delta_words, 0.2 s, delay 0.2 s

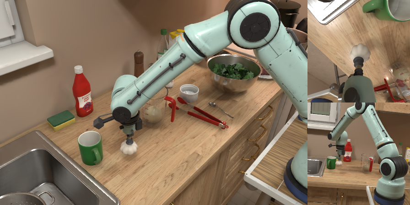R -70 633 673, 0 100 0, -54 0 84, 0. Camera 746, 1 57 82, 100 -1 0

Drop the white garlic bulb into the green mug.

R left 86 up 39 away 23 tipaway 0
